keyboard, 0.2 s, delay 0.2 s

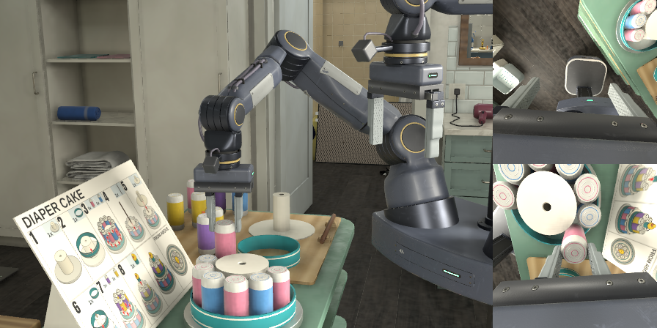R -50 411 1218, 0 100 0, -99 0 14, 40. L 234 200 968, 0 100 0, -50 0 87, 110. Base. Camera 576, 0 23 97, 100 2 0

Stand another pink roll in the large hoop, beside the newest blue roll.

R> f20 q1 x7
